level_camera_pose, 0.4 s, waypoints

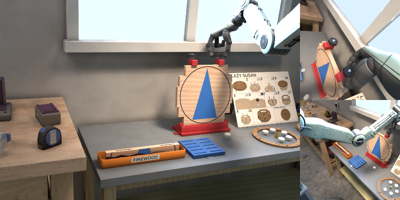R 359 251 1598, 4 99 -10, -82 9 57, 54, tips 20 19 149, 31 93 150, 8 93 150, -13 48 79. Base. Camera 638, 2 31 95, 100 -6 0
R590563650504599490418509557054t500500500i500500500m500500500r500500500 B500500500

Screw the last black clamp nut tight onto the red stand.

R590562649504599490418509557054
